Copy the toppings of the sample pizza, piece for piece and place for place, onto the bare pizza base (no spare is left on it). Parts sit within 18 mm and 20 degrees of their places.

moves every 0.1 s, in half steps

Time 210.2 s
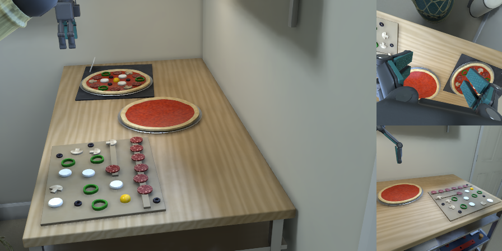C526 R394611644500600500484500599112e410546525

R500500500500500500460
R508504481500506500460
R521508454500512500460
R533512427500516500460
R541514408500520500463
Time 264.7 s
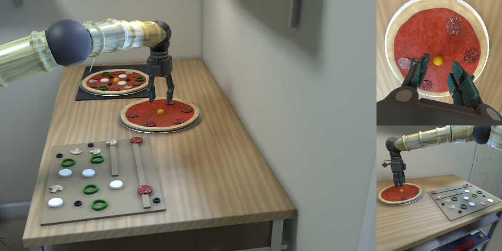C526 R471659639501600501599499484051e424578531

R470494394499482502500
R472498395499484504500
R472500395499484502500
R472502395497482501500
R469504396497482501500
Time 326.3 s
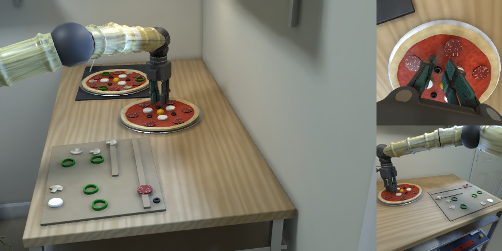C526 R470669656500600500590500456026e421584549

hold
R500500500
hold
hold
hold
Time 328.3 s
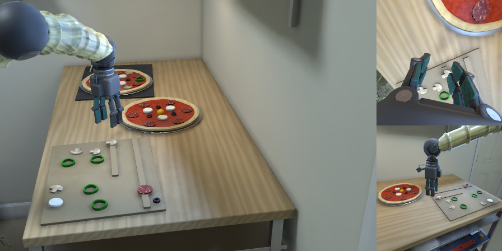C526 R431659592501600500586499449051e413558481

R445504408499504502500
R445506408
R447508408497504501500
R447514408
R448518413499504502500
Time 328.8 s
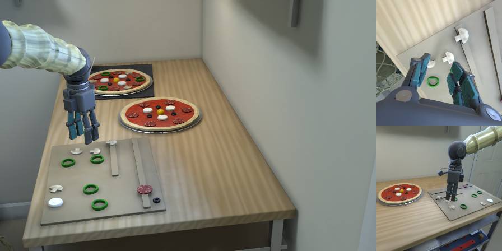C526 R415661566500600500584500446051e402557456

R457518428
R471518451497502501500
R486514477
hold
hold
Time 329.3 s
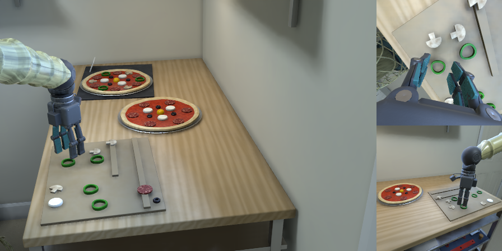C526 R409665555500600500583500445051e397560445

hold
R500518500
R500534500
R500534500
R500522500
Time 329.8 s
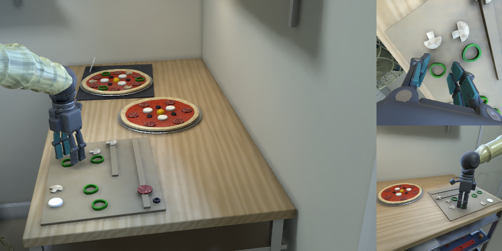C526 R409671555500600500583500444051e399562446

R500510500
hold
hold
hold
R498500499500502500492
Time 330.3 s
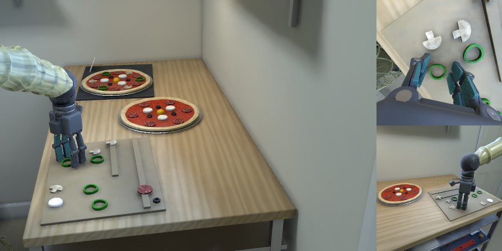C526 R409672555500600500583500444051e399562447

hold
hold
hold
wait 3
R499498502500500500497
R499498502500500500497
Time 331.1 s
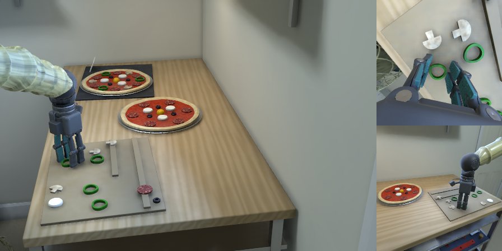C526 R409672555500600500583500444041e399562447

R500500500
hold
hold
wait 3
R499500502500500500505
hold
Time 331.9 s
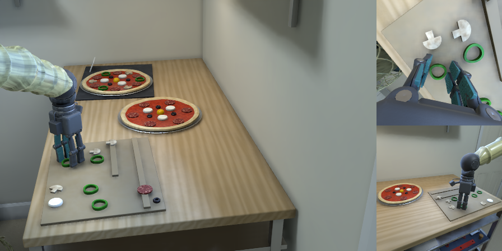C526 R409672555500600500583500444046e399562447

R500500500
hold
hold
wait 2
R499500502500500500497
hold
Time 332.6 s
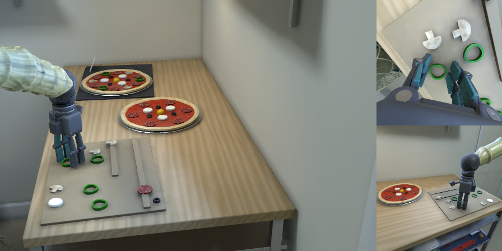C526 R409672555500600500583500444044e399562447

hold
hold
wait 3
R500498500500500500497
hold
hold
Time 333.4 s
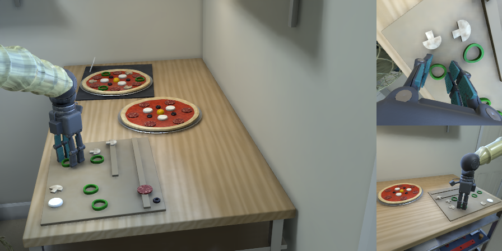C526 R409672555500600500583500444041e399562447

hold
hold
hold
R500484500
R501468504
R512460523501502498500
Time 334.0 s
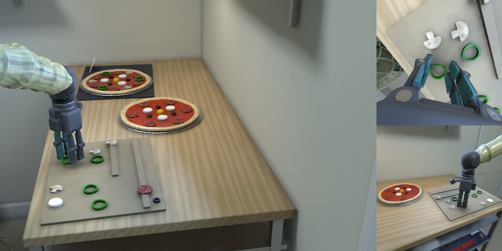C526 R409668555500600500583500444040e398561446

R528460546500506500500
R544468572500508500500
R554476588500508500500e539486583
R557482593500508500500e542494588
R557488593500510500500e539496590
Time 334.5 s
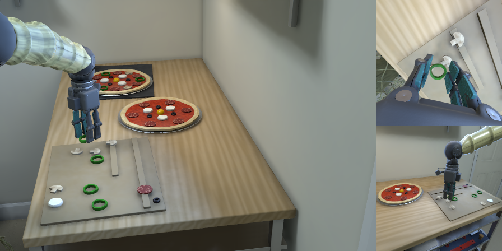C526 R421660574500600500579500438040e406556465

R557492593501510498500e537500591
R557496593501508498500
R559498594501508498500
R559502594503508499500
R559504594503508499500
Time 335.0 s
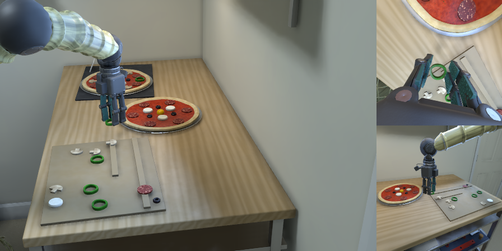C526 R437659600500600500573500432040e415558491

R559508592501508498500
R558514591501508498500
R554518588501510498500
R545522571501510498500
R531524547501508498500
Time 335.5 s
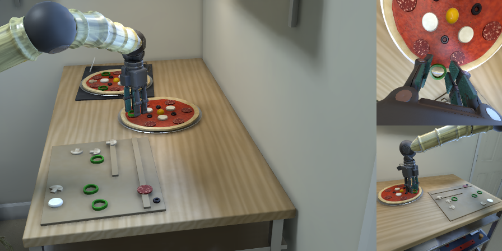C526 R452663624499600499567500426040e420565516

R516516522
R505504506
hold
hold
R502514501
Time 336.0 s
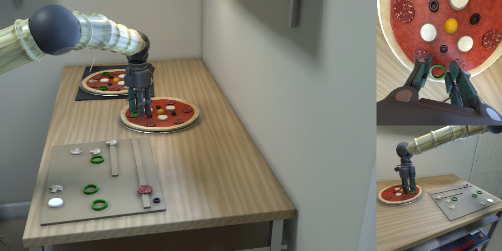C526 R454665627500600500566500425040e421567519

R500526500
R500526500
R500520500
hold
hold
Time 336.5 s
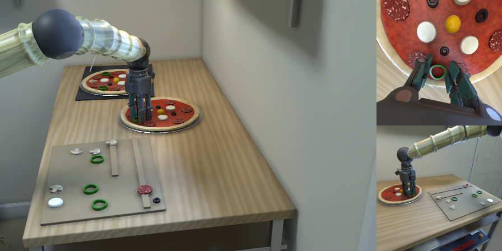C526 R454671627500600500566500425040e422570520

R500500500
hold
hold
hold
R498498499500500500511
hold
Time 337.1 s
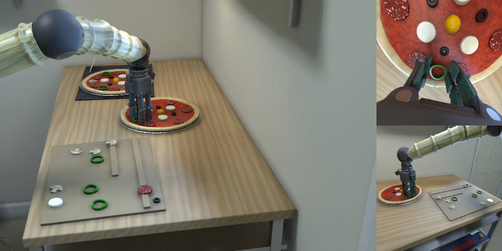C526 R454671627500600500566500425041e422570520

hold
hold
R499492502
R499476502
R496464486
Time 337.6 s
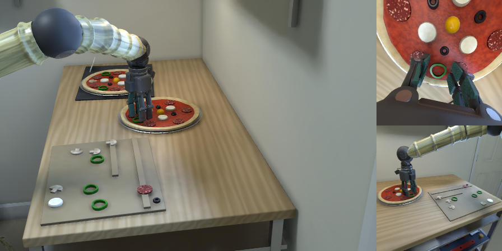C526 R454668627500600500566500425051e422568519

R491464462500502500500
R487470435
R482476415500502500500
R478484403
R476486401500502500500
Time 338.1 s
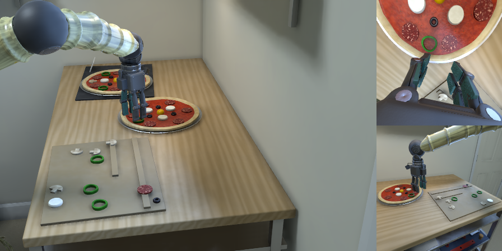C526 R450661608501600500565500424051e418561500

R476490401499502502500
R476492401499502502500
R477496399
R479496399499502502500
R478498401497504501500
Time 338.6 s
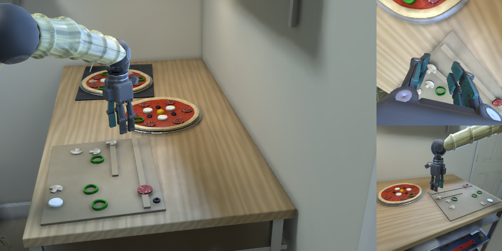C526 R444659580500600501563501422051e410558473

R478498401
R476500401
R477502399500502500500
R477502399
R477502399499502502500
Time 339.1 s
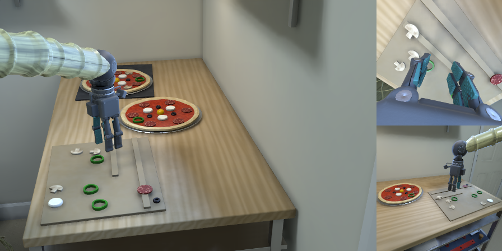C526 R437659553501600501562500421051e397559447

R476506401497504501500e446528410
R478508401
R479512399
R478514401497502501500
R481518414
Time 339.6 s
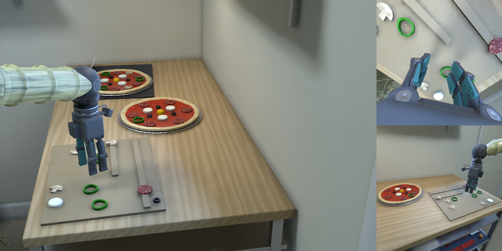C526 R431662525500600501560500420051e380568422

R485520435497502501500
R492516460
R497508484
R500500500500500500500
hold
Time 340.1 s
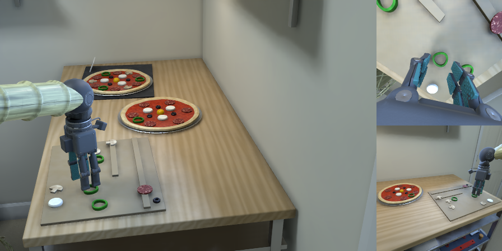C526 R429665515500600500559500419051e374573414

hold
R500500500
R500504500
R498518499
R498532499
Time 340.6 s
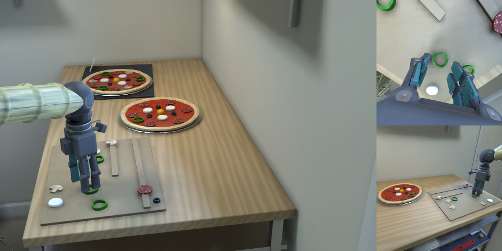C526 R429668515500600500559500419051e374574414

R500532500
R499522502
R499510502
hold
R500500500
hold
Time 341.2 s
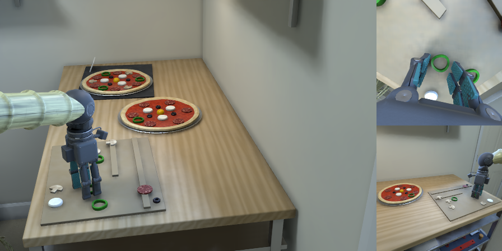C526 R429672515500600500559500419051e376575415

R499500502500500500492
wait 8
R499498502
hold
hold
hold
R499500502500500500497
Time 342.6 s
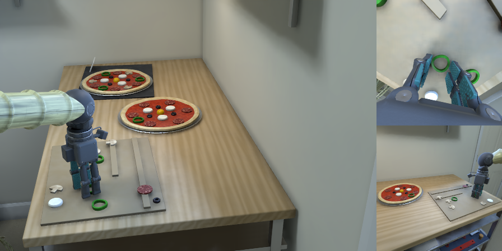C526 R429672515500600500559500419043e376575415

hold
hold
hold
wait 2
R498500499498500499505
hold
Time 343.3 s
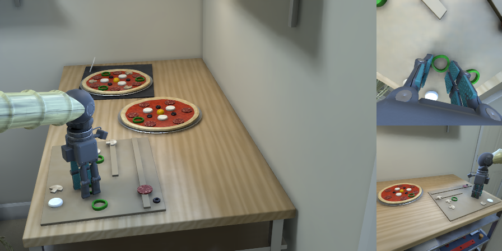C526 R429672515500600500559500419041e376575415

hold
hold
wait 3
R499498502500500500497
hold
hold
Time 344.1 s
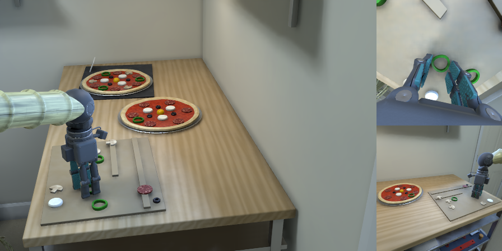C526 R429672515500600500559500419042e376575415

R500500500
hold
hold
hold
hold
R499500502500500500497
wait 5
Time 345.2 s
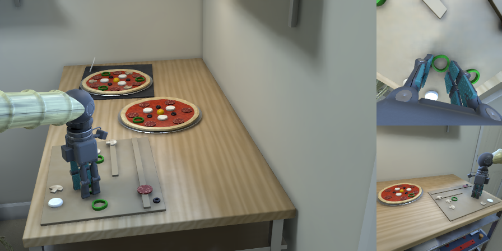C526 R429672515500600500559500419040e376575415

R500482500
R503466505500502500500
R513462527500510500500e514482517
R524466551500518500500
R539474577500520500500
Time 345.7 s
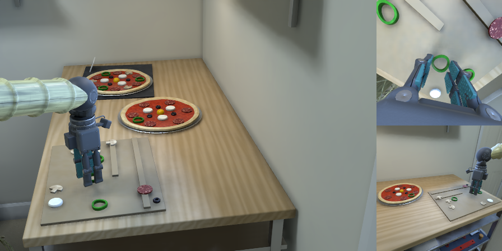C526 R432665521500600500553500415040e379570419

R547478592500520500500
R549482597500520500500
R551488600500520500500
R551490598501520498500
R551492598503520499500
